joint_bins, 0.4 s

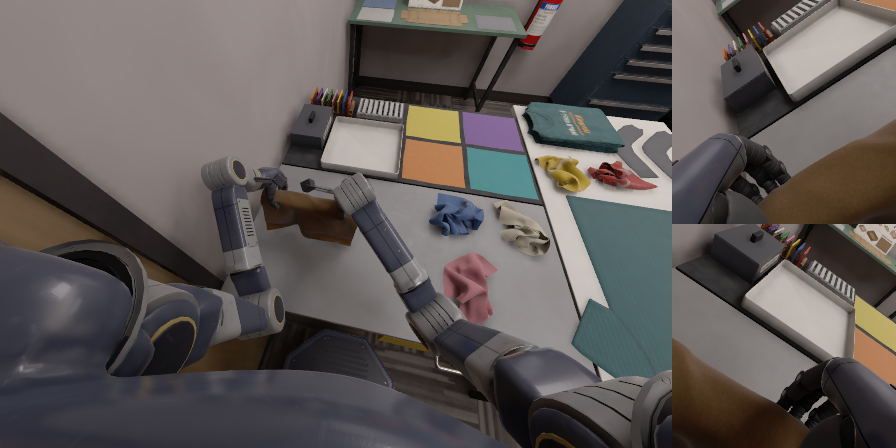R joints -22 31 -24 85 -10 -84 47, 502 78 904, 0 11 -99, 100 0 0, 46, tips 15 12 124, 21 73 125, 4 74 125, -13 67 122, -28 68 110. L joints -4 19 28 102 10 -87 -20, 502 276 904, 0 -10 -99, -100 -1 0, 48, tips 15 -12 124, 21 -76 126, 4 -75 126, -13 -67 122, -28 -70 109. Torso joints 616. Base. Head 12 58. Camera 101 16 1462, 52 11 -85, 21 -98 0

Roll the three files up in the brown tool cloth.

128 125 127 131 127 127 129 84 128 128 128 128 128 128 128 128 128 128 128 128 128 128 128 127 124 128 131 129 128 129 89 128 128 128 128 128 128 128 128 128 128 128 128 128 128 128 128 128 128 128 128 128
